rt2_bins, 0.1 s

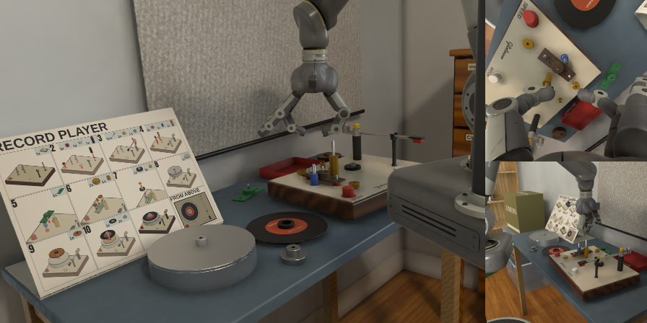R 528 112 167, 3 5 -100, 52 85 6, 38, tips 0 -31 158, 30 123 159, 0 30 160, -30 125 157. Base. Camera -485 604 390, 93 -28 -24, -31 -95 -9

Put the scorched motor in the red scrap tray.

0 124 127 124 129 128 120 192 128 128 128 128 128 128 128 128 128 128 128 128 128 128 128
